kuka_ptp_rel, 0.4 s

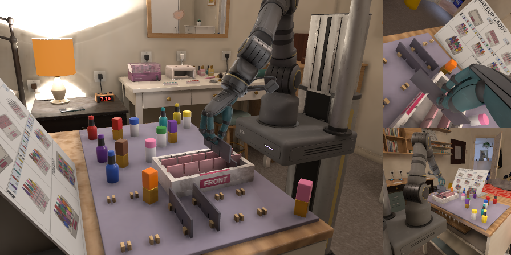R joints -28 14 12 110 -42 33 67, 447 262 128, -3 2 -100, 100 7 -2, 0, tips 13 33 104, 18 45 104, 3 45 103. Torso joints 471. Base. Camera 767 843 377, -38 -87 -32, -92 40 2

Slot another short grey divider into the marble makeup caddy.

PTP_REL {A1 3.31, A2 -3.35, A3 -1.24, A4 6.55, A5 1.84, A6 -5.30, A7 -4.14}
